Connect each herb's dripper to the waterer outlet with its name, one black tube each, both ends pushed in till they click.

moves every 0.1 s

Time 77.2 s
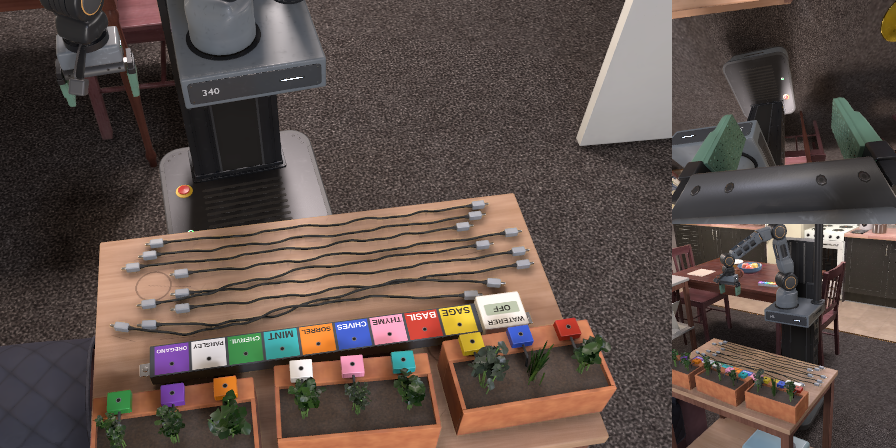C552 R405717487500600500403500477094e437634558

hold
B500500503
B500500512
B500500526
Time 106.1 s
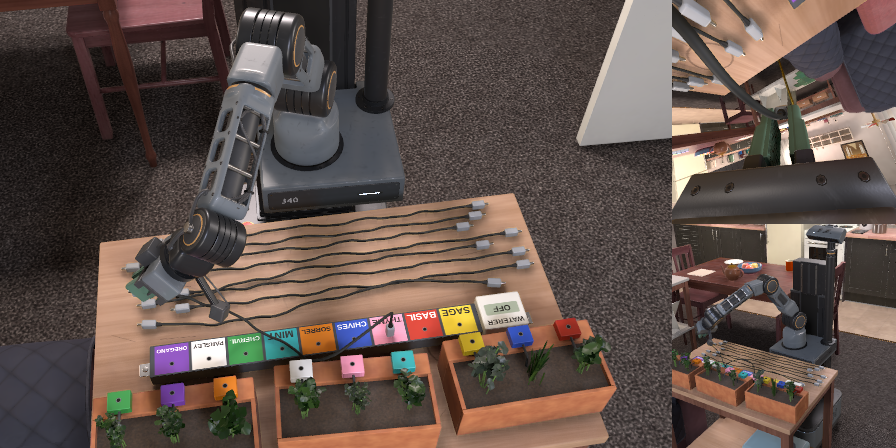C552 R426747410433574505473482405012e477689488

R531472503489511487500
R533474502489511487500
R533476502489511487500
R534477502489511487500
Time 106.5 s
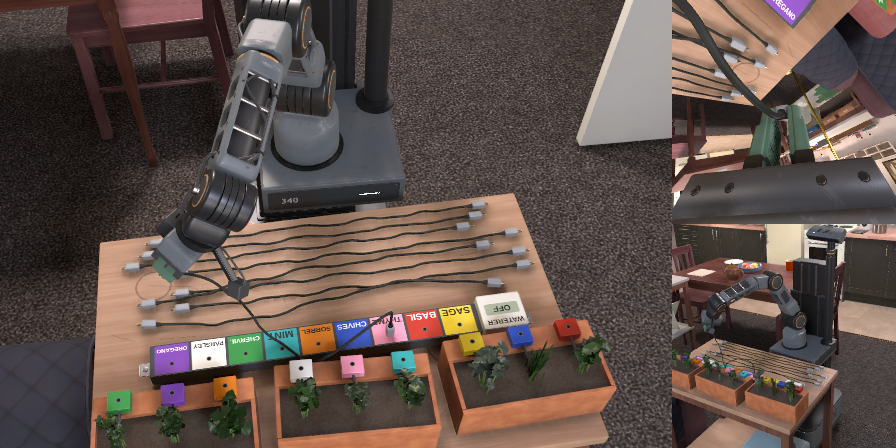C552 R438737411446584502457475413012e480685493

R535479501489510487500
R536480500489510487500
R537482498489511487500
R538485496490511488500
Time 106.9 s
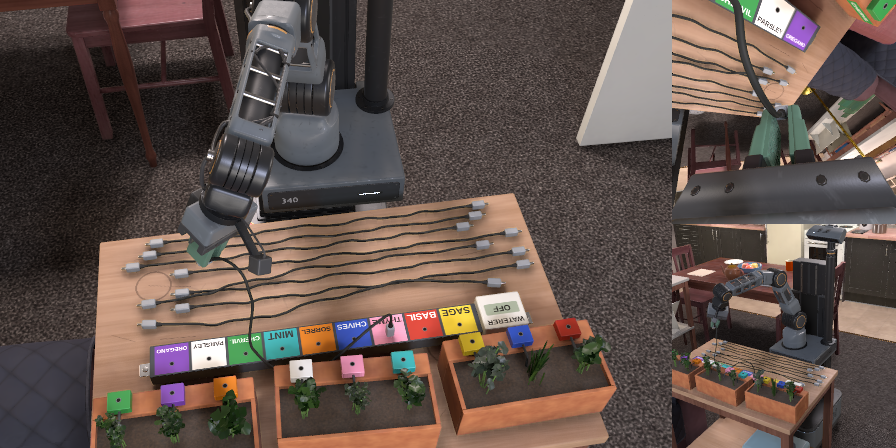C552 R452728411462592495439471426012e483682498

R538487495489511488500
R538488493489510487500
R538490492489510487500
R539493490489511487500
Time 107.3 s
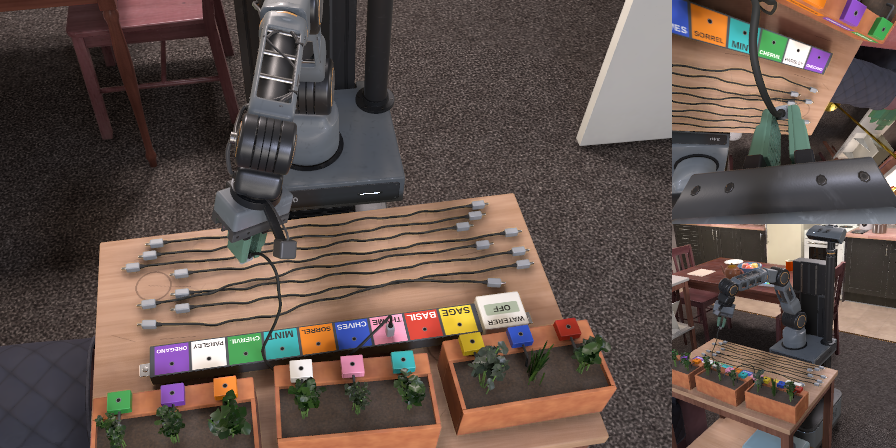C552 R471722408479596483422473443012e485680501

R539495489489511487500
R538497487489511487500
R537500486489510487500
R536504485489510487500
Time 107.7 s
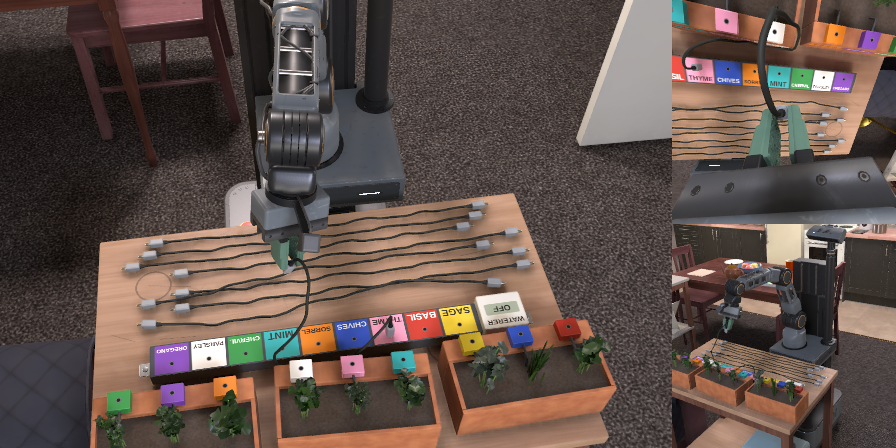C552 R487721402493595470410481461012e488680502

R536508483488510488500
R533513481488511488500
R530518480489511488500
R525525478490509488500
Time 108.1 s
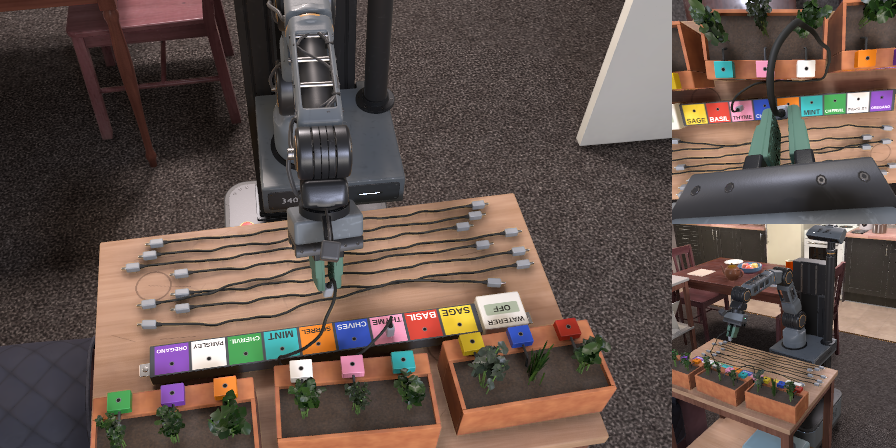C552 R500726395503589455403492478012e490680502

R521531477491508490500
R514531479494505493500
R508527483497503497500
R504522487499501499500
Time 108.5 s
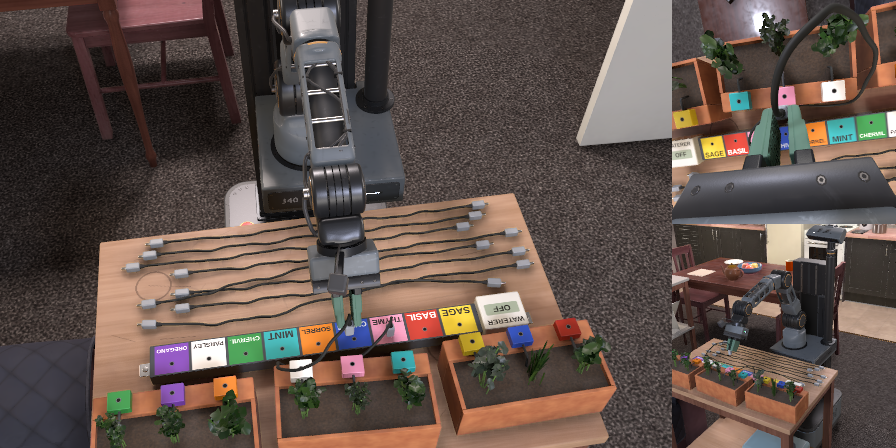C552 R507738386508584447401501486012e492683496

R502516491
R501508495
hold
R500500500
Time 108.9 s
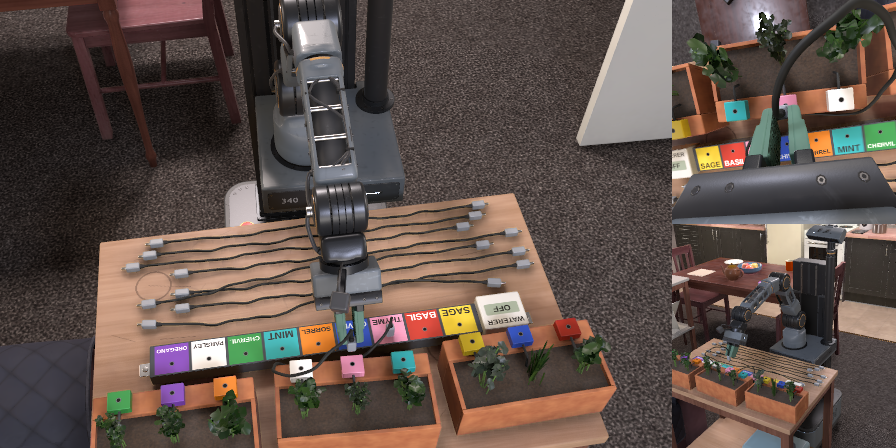C552 R508742384508584447401501487012e492684493

hold
R500501500
R500506499
R501511498499499499500
R501514498
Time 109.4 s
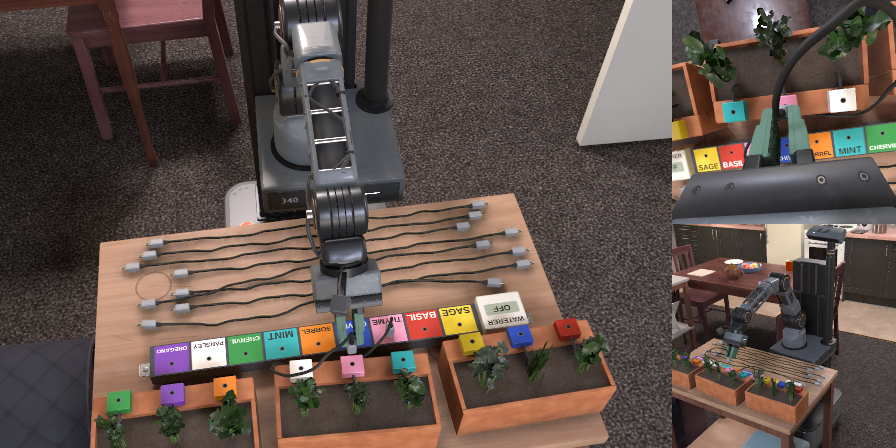C552 R508745383509584446401501486012e492685493

R500514499500499499500
R500512499
R500509499
R500506500
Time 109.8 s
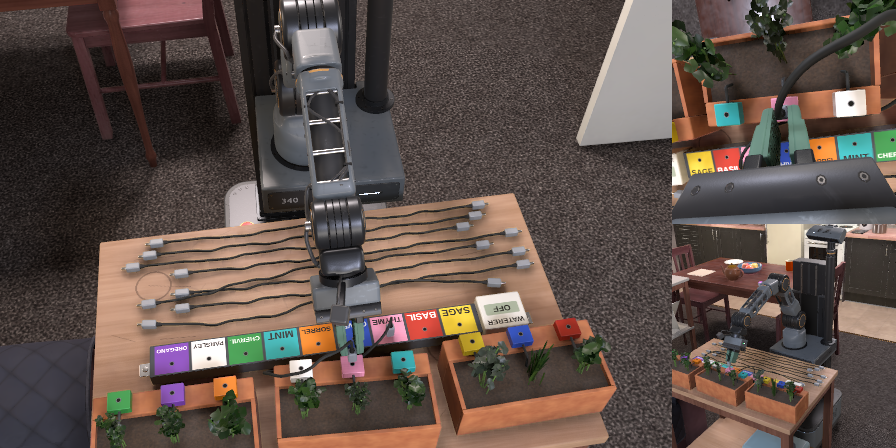C552 R508750383510584446401502485012e492686491

R500505500
R500505500
R500505500
R500507500501500500500
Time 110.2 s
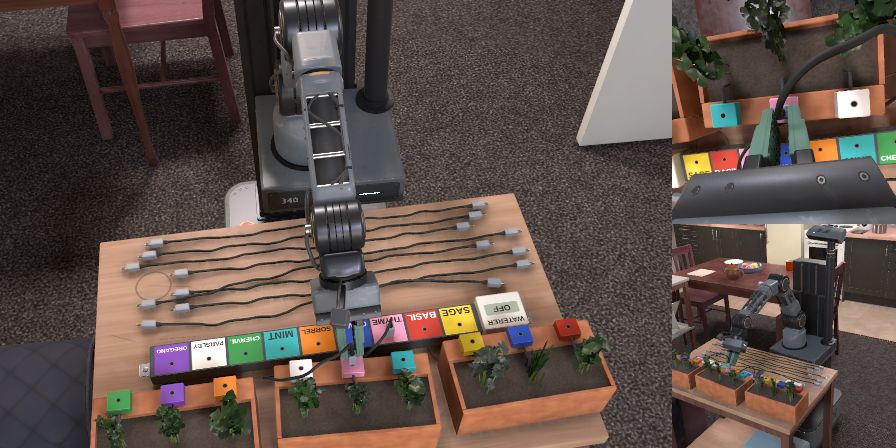C552 R508751383510584446401502485012e492686491

R500509500502500500500
R500509501
R500510501
R500511501503500500500
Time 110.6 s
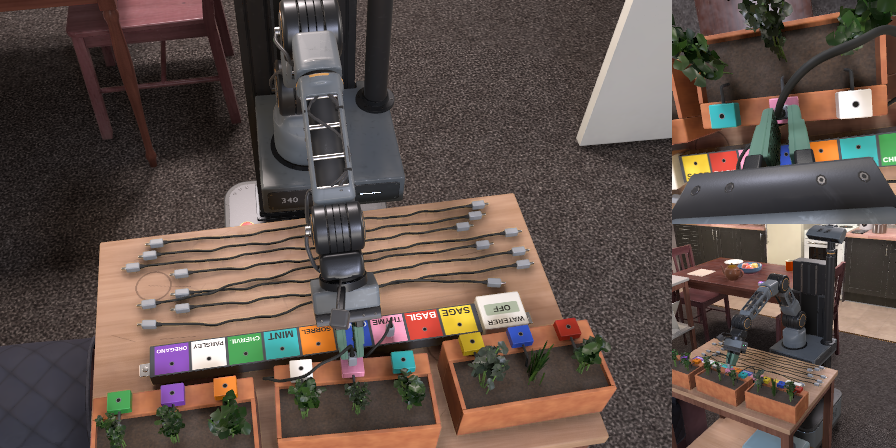C552 R508752383510583446401502485012e492686491

R500511501
R500509501503500501500
R500510501503500501500
hold
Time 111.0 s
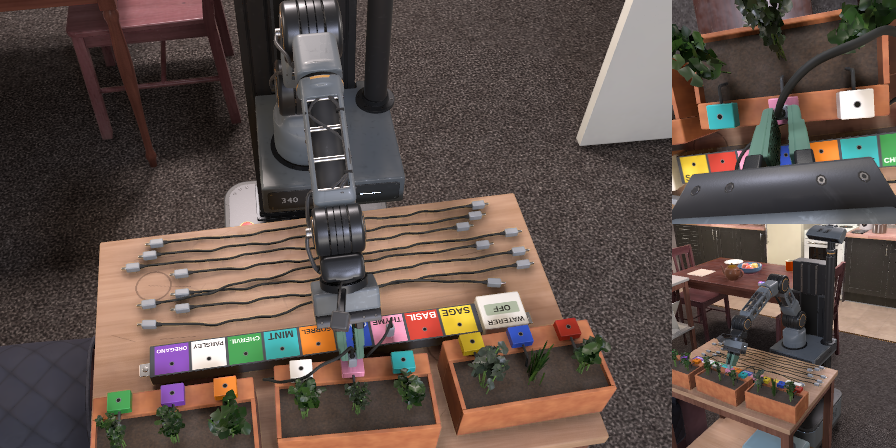C552 R508753383510584446401502485012e492686490

hold
R500506501502500500500
R500502501500500500500
R500500500
R500499500
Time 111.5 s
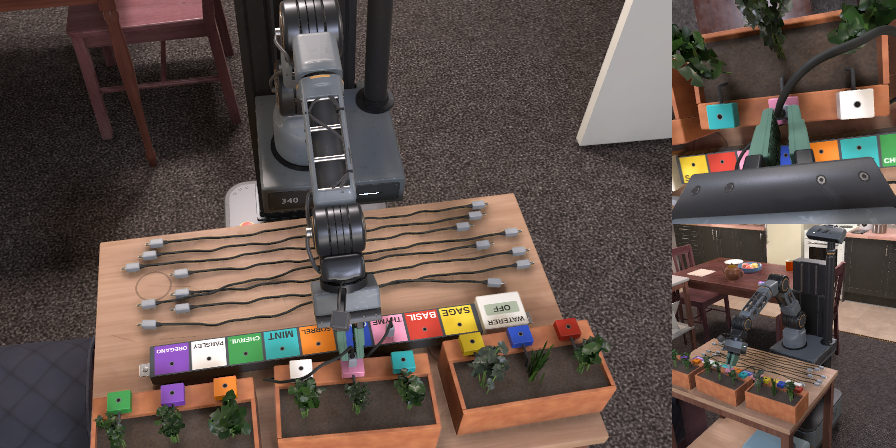C552 R508753383510584446401502485012e492686490

hold
R500500500
hold
hold
R500500500499500500512
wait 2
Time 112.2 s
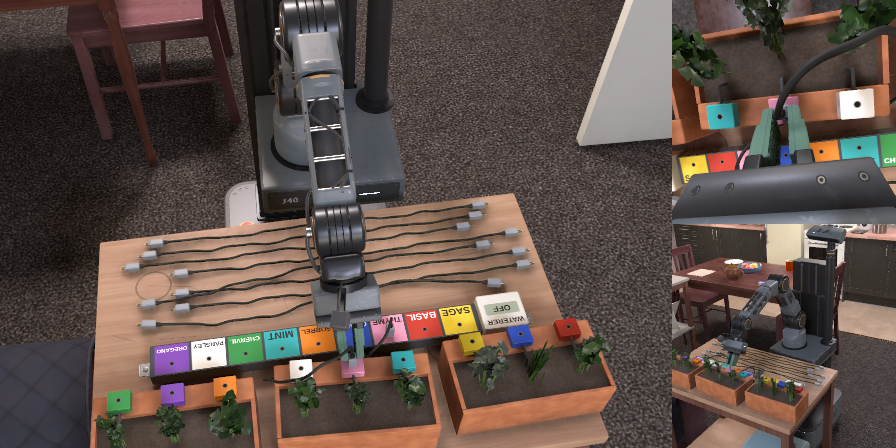C552 R508753383510583446401502485012e492686490

hold
hold
hold
R499497502
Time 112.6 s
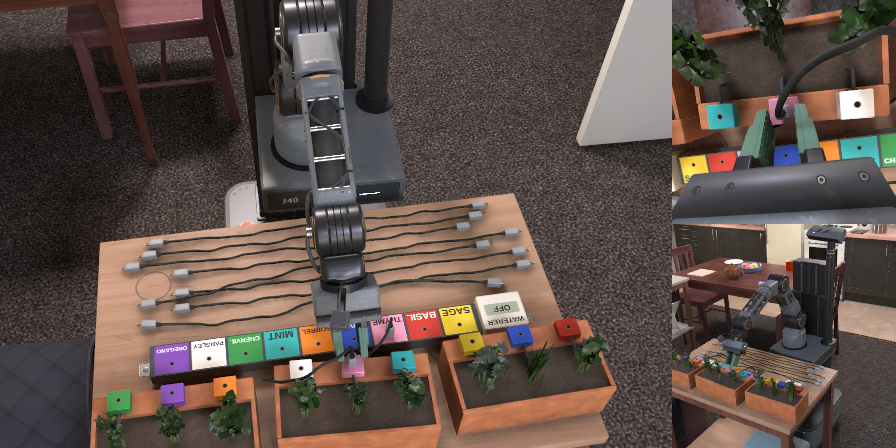C552 R508753383510583446401502485024e492686491

R499490506
R498480512501500499500
R499473516502501499500
R499469518504504497500
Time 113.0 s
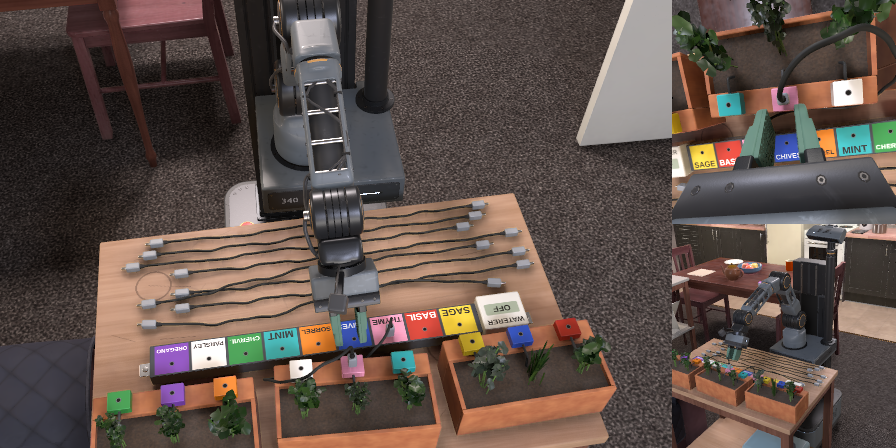C552 R508747386510584446401503485024e492683496

R500467520508508493500
R501468521511511490500
R502471520512512489500
R504475519512512490500
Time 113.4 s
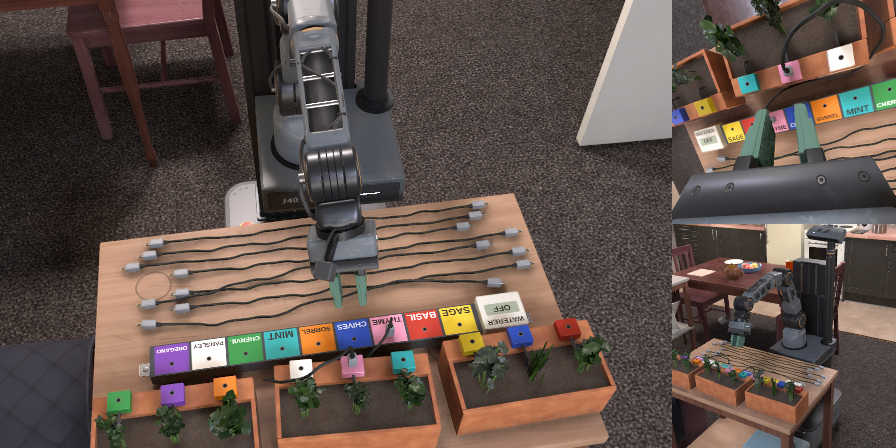C552 R508733395514589456401516501024e491680501

R506477519512512490500
R510479521512512489500
R512481522512512489500
R515486522512512489500
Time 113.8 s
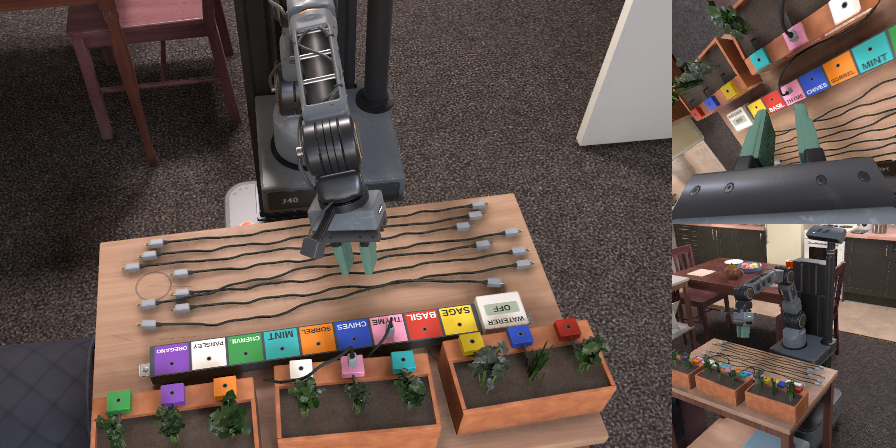C552 R512724404521593469407529522024e490679504

R518490522512512489500
R520495522512512490500
R522500521512511490500
R524503519512511489500
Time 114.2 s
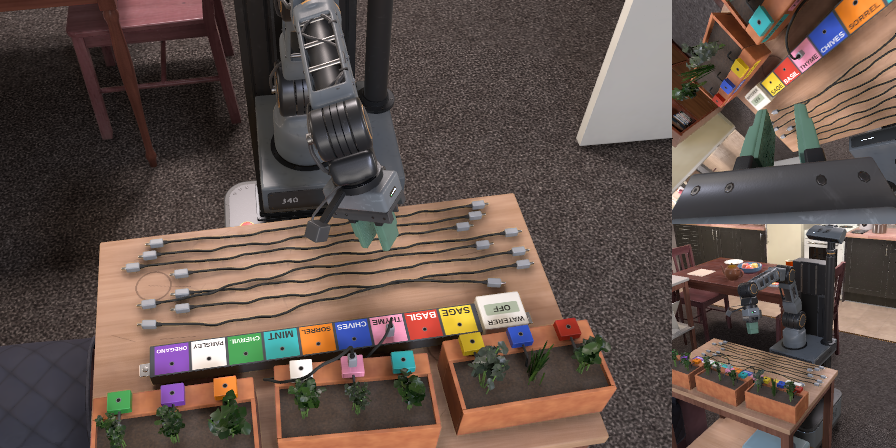C552 R520721413531593480417536543024e491678507

R524505518512512489500
R525508517512512489500
R525510516512512489500
R525512514512512489500
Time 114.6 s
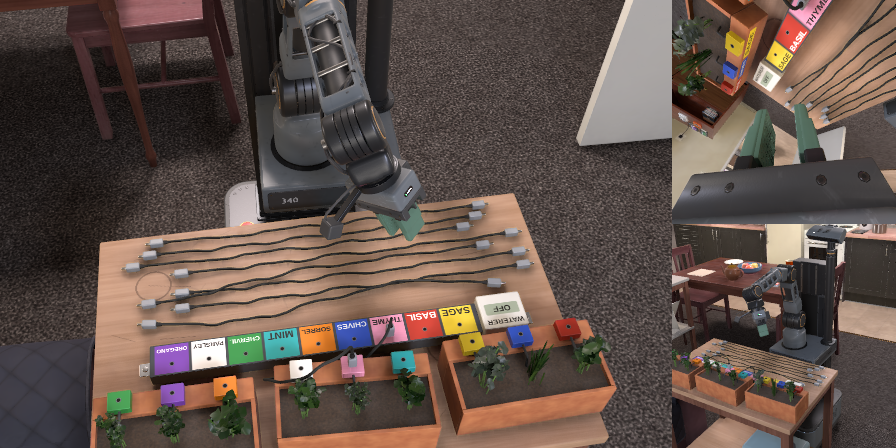C552 R530724420543590489433539563024e492678509

R525513513512512490500
R524515512512511490500
R524517510512512489500
R524518509512512489500
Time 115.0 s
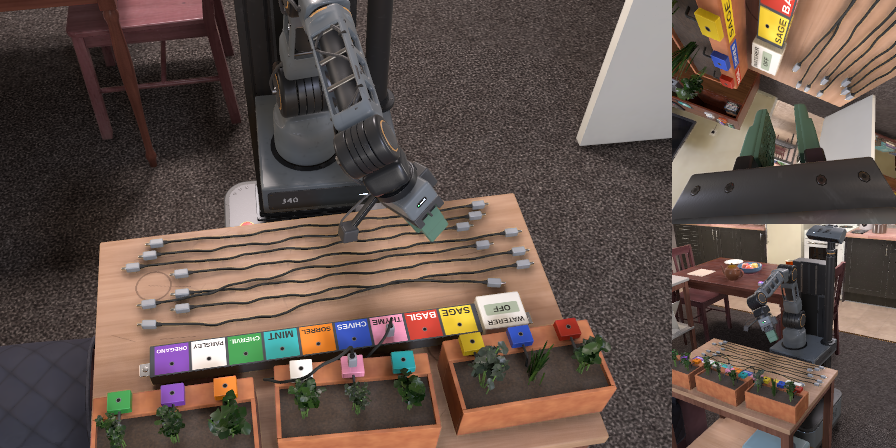C552 R541731425555584496451536580024e493678509

R523519508511512489500
R523521507511512489500
R523522505512512489500
R522523504512511490500
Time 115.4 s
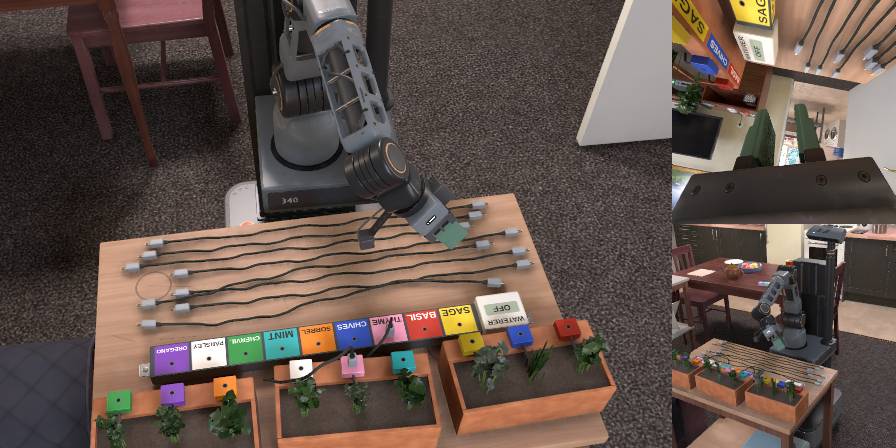C552 R551739428566575499471527592024e494678507

R522523505512512489500
R521524505511512489500
R520524504511512489500
R520527503512512490500
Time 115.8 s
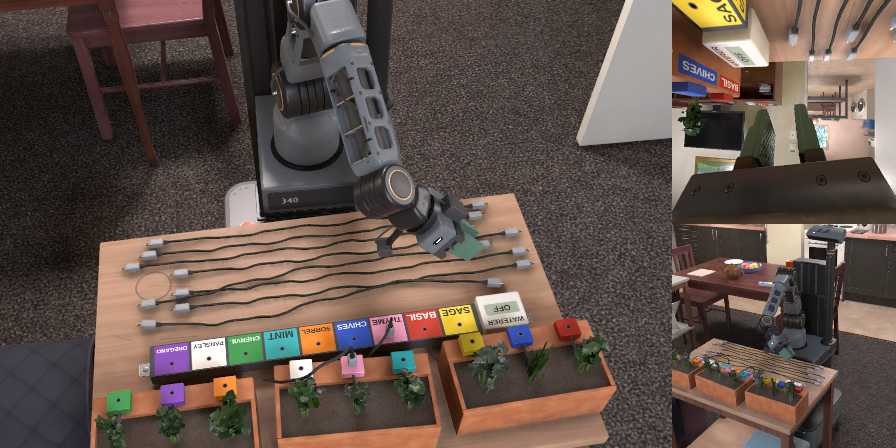C552 R559749430577564498491514599024e497680504

R521530503512511490500
R520531503509509492500
R517530502506506494500
R514525501503503497500
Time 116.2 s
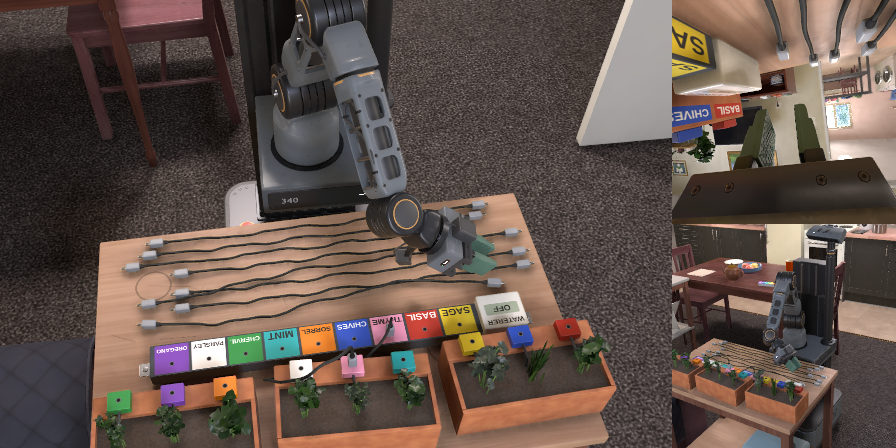C552 R568762431583555495505501600024e501684497

R510519500
R506512500
hold
hold
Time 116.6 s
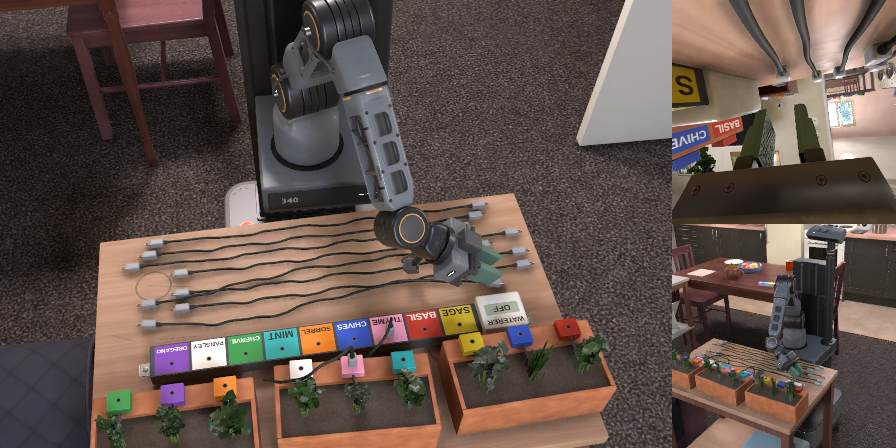C552 R571768431584554495506500600024e503686494

hold
hold
R502505503500500498500
R504509505500500497500
